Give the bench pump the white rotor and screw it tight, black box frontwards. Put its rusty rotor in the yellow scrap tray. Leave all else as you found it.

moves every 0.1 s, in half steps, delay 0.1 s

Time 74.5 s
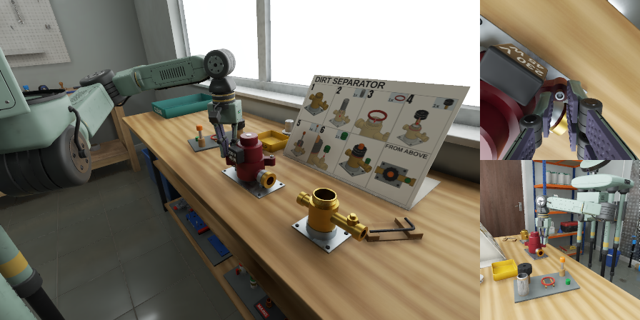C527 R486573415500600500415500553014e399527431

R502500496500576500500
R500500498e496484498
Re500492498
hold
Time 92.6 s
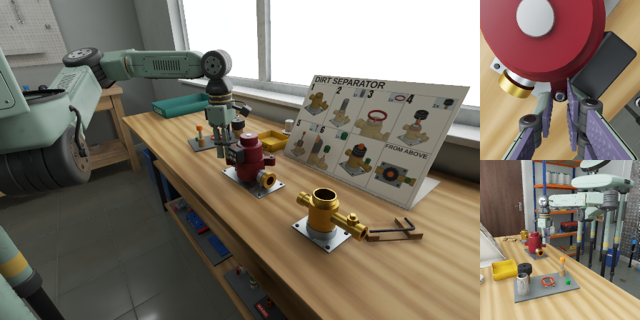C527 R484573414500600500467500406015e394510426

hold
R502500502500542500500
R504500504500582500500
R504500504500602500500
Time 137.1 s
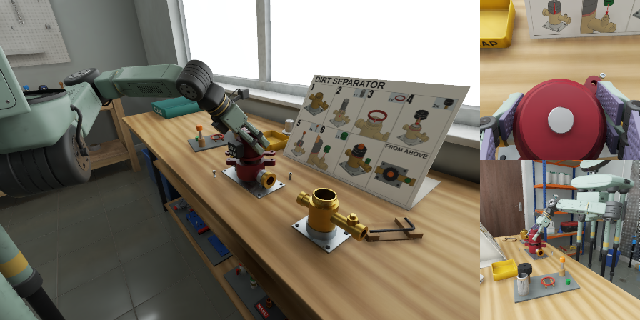C527 R504567412553579531552499414074e388523428

hold
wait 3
R498492498500500502500
hold
hold
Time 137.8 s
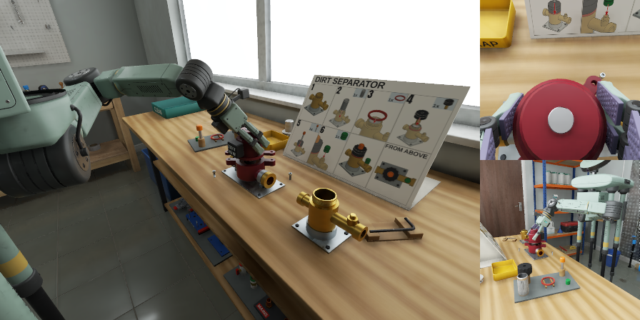C527 R504566412553579531552499414074e389522428

hold
R498472498
R496448500
R494424508
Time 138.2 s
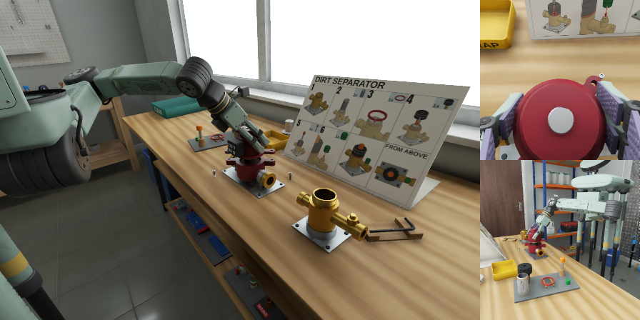C527 R504562412553579531552499414074e388520428

R487422521
R471442552
R455470582
R446492601
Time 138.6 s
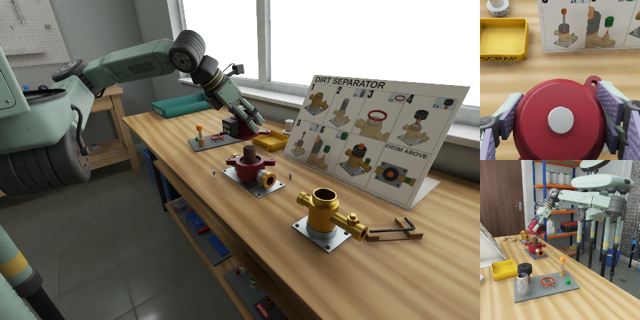C527 R499551422553579531552499414074e380519425

R446494603
R446494599
R446498599
R451516589
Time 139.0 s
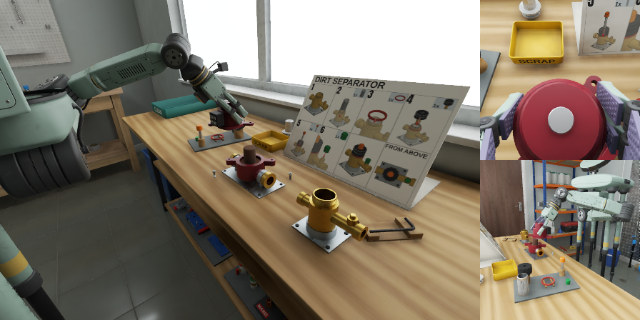C527 R488552443553579531551499414074e368527421

R460538572
R476566543
R491584516
R498592500
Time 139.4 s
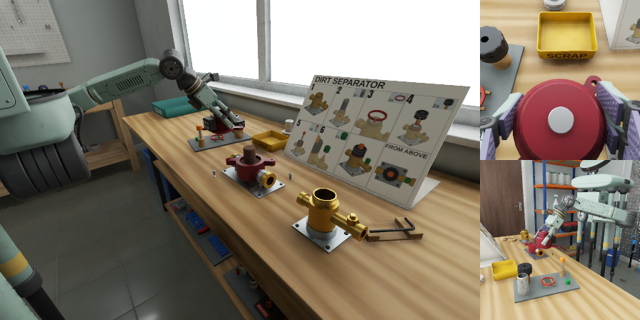C527 R482565454553579531552499414074e363537418

R498592496
R498578494
R498560494
R498538494
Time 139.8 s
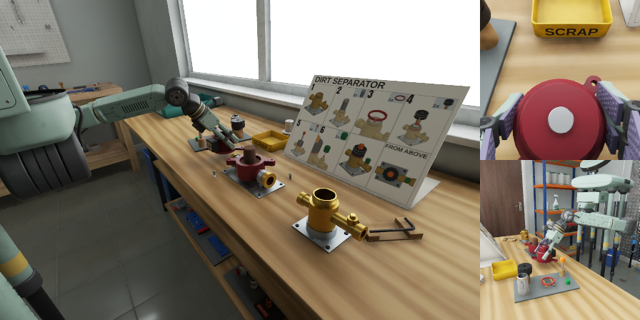C527 R482582454553579531552499414074e362546417

R500530496500500500524
R500514498
hold
hold
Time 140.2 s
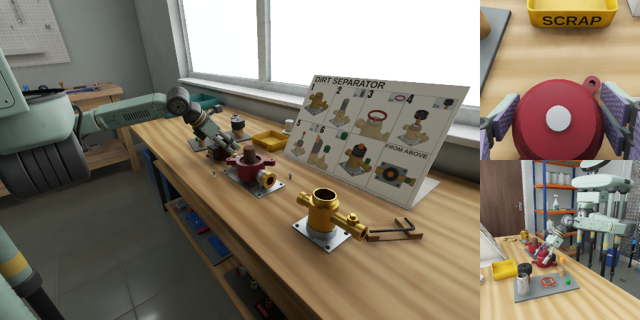C527 R482586453553578532552499414089e361549417

R500502498
hold
hold
hold
R500460500
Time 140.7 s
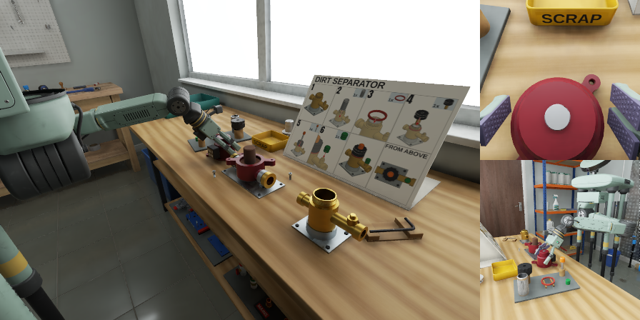C527 R482586453553579531552499414099e362549417

R500420500
R500398500
R502398496500500500494
R509408480498498502500
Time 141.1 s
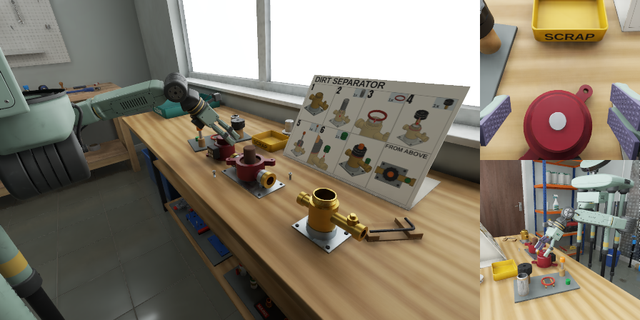C527 R482571453553579531552499415098e363539418

R518418459498496502485
R530450430500496502500
R537478408500494502483
R542498396498494502500
